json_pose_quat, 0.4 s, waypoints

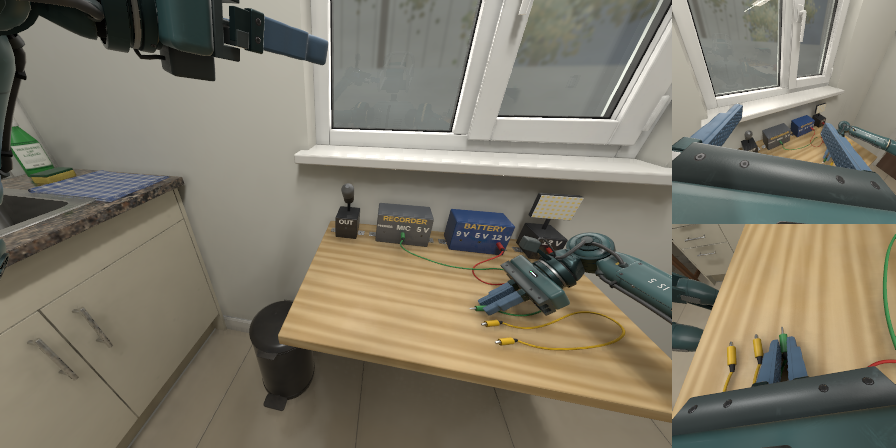R 468 -338 15, -1 75 -66, 100 2 0, 10. L 446 54 468, 70 -71 -11, -72 -68 -18, 110. Base. Camera 120 -2 426, 87 -2 -50, -2 -100 0
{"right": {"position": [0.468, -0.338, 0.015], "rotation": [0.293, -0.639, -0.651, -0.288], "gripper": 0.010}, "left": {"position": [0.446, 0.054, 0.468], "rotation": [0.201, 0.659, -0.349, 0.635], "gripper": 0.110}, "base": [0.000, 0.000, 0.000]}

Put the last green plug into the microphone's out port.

{"right": {"position": [0.490, -0.305, 0.044], "rotation": [0.268, -0.689, -0.601, -0.305], "gripper": 0.000}}
